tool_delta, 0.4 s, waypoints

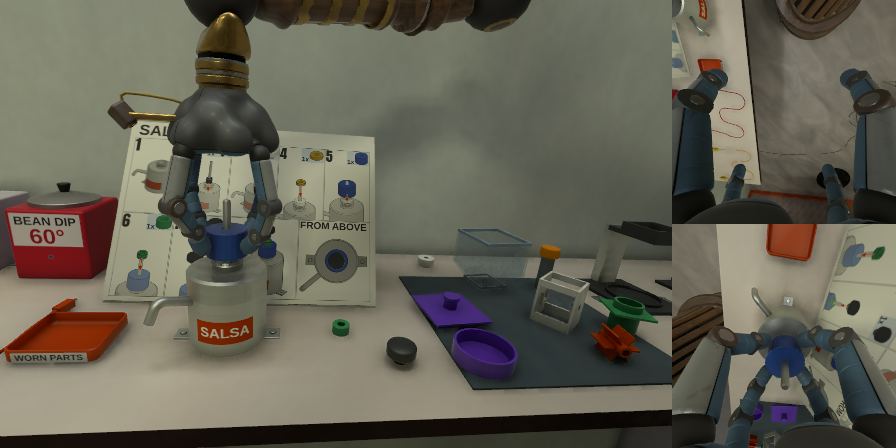R -135 148 432, 0 100 0, 50 0 86, 56, tips 0 -38 179, 39 0 179, 0 38 179, -38 0 179. L -344 -23 79, -1 100 9, 79 6 -61, 195, tips 0 110 179, 110 0 179, 0 -110 179, -110 0 179. Base. Camera 1062, 2 28 96, 100 -7 0

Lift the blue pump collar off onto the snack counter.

R499500500500500522491t500506500i493500500m500495499r506500500 L500500500500500500500 B500499500
